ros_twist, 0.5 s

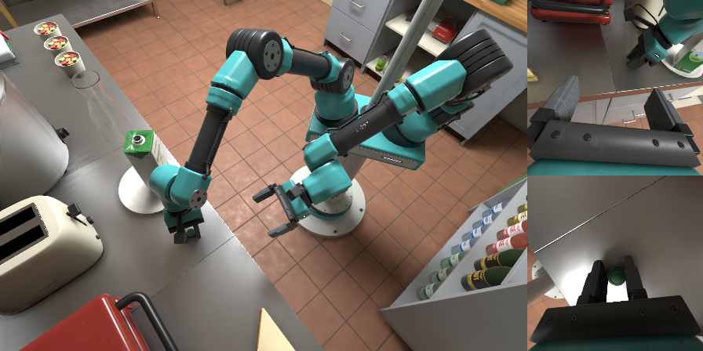R 724 -483 20, 33 26 -91, 63 -78 1, 26. L 648 -285 137, 59 -72 -36, -77 -64 0, 94. Camera 918 -245 808, -49 -10 -86, -29 96 5

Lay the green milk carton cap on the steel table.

right_twist: {linear: {x: 0.000, y: 0.000, z: 0.000}, angular: {x: 0.00, y: 0.00, z: 0.00}}
right_gripper: {position: 0.050}
left_twist: {linear: {x: 0.000, y: 0.000, z: 0.000}, angular: {x: 0.00, y: 0.00, z: 0.00}}
left_gripper: {position: 0.094}
